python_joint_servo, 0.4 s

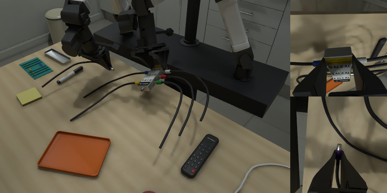R joints 19 30 92 75 81 104, 351 -128 82, -33 5 -94, 94 7 -32, 12. L joints 58 26 90 75 118 65, 267 55 109, 30 39 -87, -14 92 37, 50. Camera 909 522 656, -58 -49 -66, -63 78 -2
right.servo_j([0.330, 0.517, 1.611, 1.314, 1.418, 1.815])
right.gripper.move(0.012)
left.servo_j([1.007, 0.456, 1.568, 1.311, 2.055, 1.131])
left.gripper.move(0.050)

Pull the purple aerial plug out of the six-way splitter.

right.servo_j([0.329, 0.517, 1.612, 1.315, 1.431, 1.815])
right.gripper.move(0.007)
left.servo_j([1.006, 0.456, 1.568, 1.326, 2.062, 1.131])
left.gripper.move(0.039)
